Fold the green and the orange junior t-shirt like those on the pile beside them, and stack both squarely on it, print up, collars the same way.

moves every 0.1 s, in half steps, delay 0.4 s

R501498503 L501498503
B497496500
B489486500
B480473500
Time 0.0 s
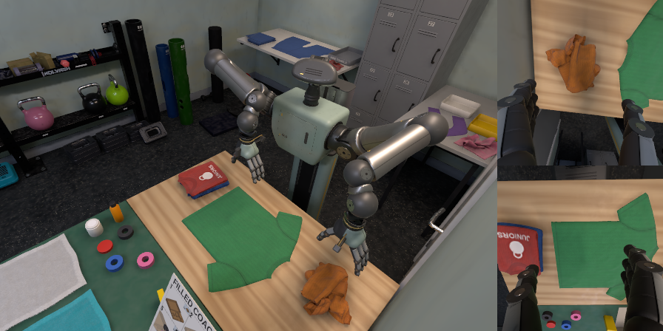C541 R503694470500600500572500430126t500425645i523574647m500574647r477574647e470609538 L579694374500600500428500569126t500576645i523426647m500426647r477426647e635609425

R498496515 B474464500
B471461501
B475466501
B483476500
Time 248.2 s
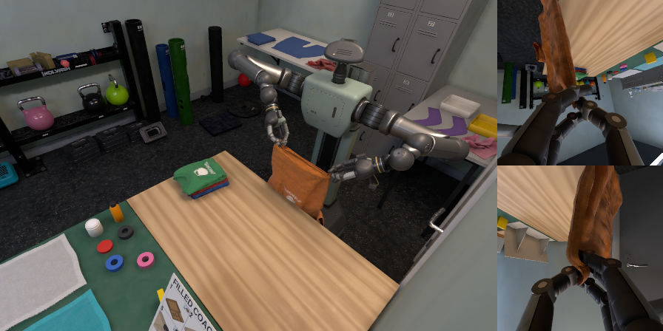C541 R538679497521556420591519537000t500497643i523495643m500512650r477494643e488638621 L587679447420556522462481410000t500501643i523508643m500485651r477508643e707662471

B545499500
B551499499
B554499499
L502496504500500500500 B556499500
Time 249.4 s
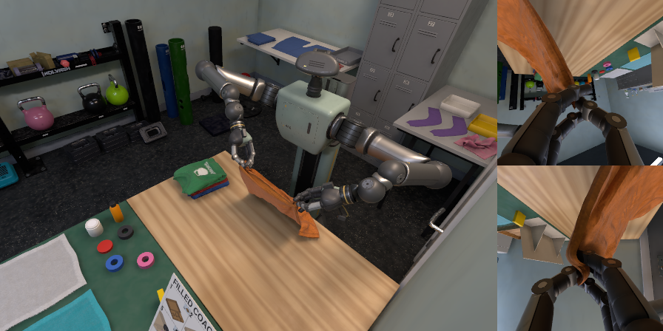C541 R498679457521556420591518537000t500497643i523495643m500512650r477494643e449638582 L546679407420556523461481410000t500501643i523508643m500485651r477508643e667662431

hold
hold
hold
hold
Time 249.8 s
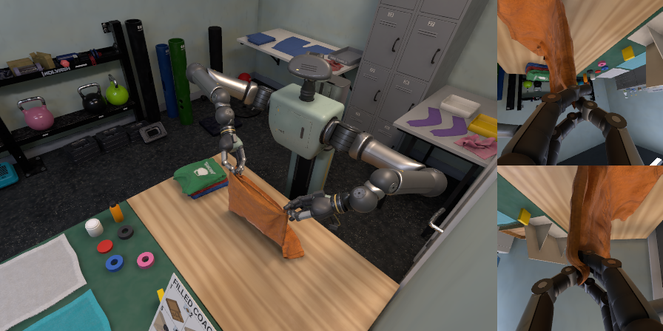C541 R491680450521556420591518537000t500497643i523495643m500512650r477494643e442638576 L540680401421556523461482410000t500501643i523508643m500485651r477508643e661662425

hold
hold
hold
hold
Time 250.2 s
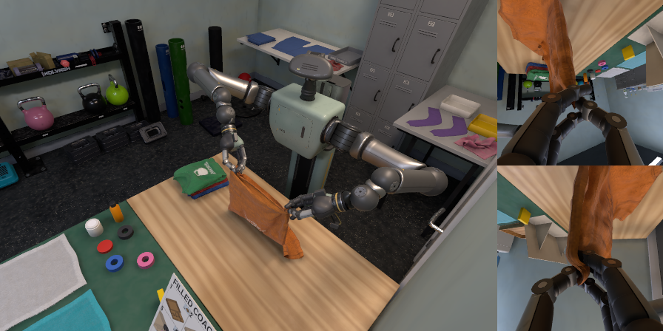C541 R492679451521556420591519537000t500497643i523495643m500512650r477494643e443638576 L541679401420556523461481410000t500501643i523508643m500485651r477508643e661662425

hold
hold
hold
hold
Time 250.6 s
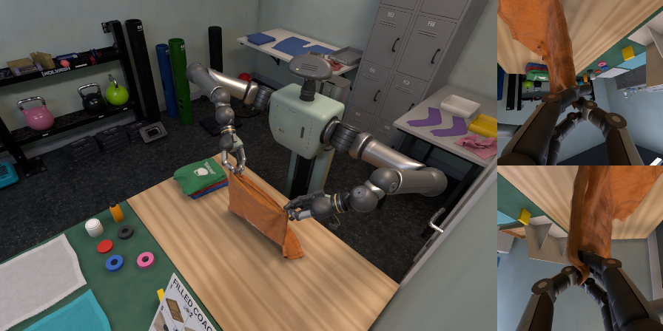C541 R492679451521556420591518537000t500497643i523495643m500512650r477494643e443638576 L540679401420556523461481410000t500501643i523508643m500485651r477508643e661662425

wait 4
R495506497 L494506499500498500500
R487514490499502497500 L488514493503496499500
R479524485500504496500 L482524484503496499500
R475532480500504496500 L476530478503494499500
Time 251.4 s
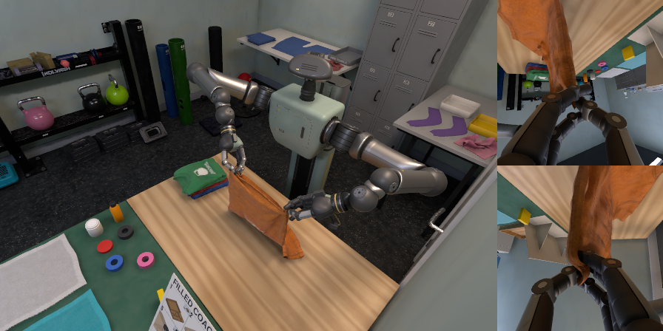C541 R492679451521556420591518537000t500497643i523495643m500512650r477494643e443638576 L540679401420556523461481410000t500501643i523508643m500485651r477508643e661662424

R473534476500504496500 L474534477506494499500
R473534476500504496500 L474534477506494499500
R471532478500504496500 L476532478504492500500
R471532478500504496500 L476532478504492500500
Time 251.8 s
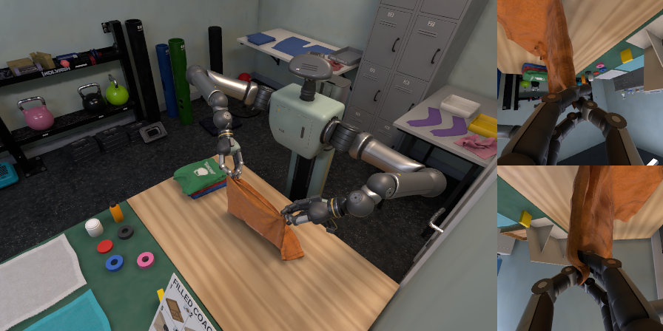C541 R488685447520556420592516535000t500497643i523495643m500512650r477494643e441641573 L536685398420556521464484408000t500501643i523508643m500485651r477508643e658662423

R474532477500504496500e497516482 L476532478503494499500
R474534477499504494500 L474534477503494499500
R473534476500504496500 L474534477506492499500
R471534478500504496500 L474532477506492499500
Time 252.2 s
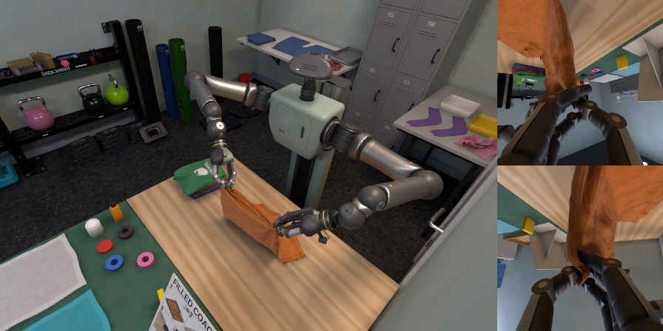C541 R482692441520556420594512532000t500497643i523495643m500512650r477494643e440647569 L531693392419555520469488406000t500501643i523508643m500485651r477508643e654662420

R473534476500504496500 L477532476504492500500
R473534476500504496500 L476534478504492500500
R474532477499506494500 L474532477504492500500
R474532477500508493500 L474532477506492499500
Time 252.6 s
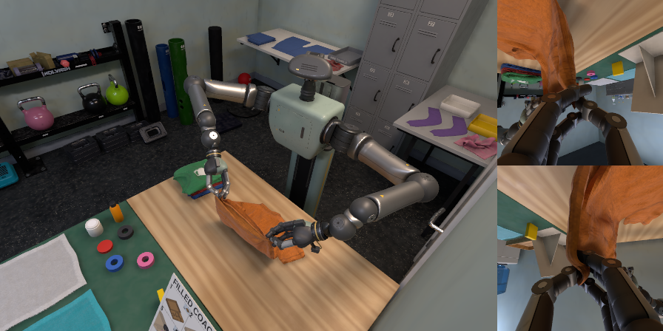C541 R476700435520556419595509530000t500497643i523495643m500512650r477494643e440651565 L525700386419556518473492404000t500501643i523508643m500485651r477508643e649663417

R471532478500508493500 L474532477506490499500
R473532476500508493500e503518476 L474532477507490500500e466502486
R474536477501508494500 L475534475507490500500
R474534477501508494500 L475532475507490500500
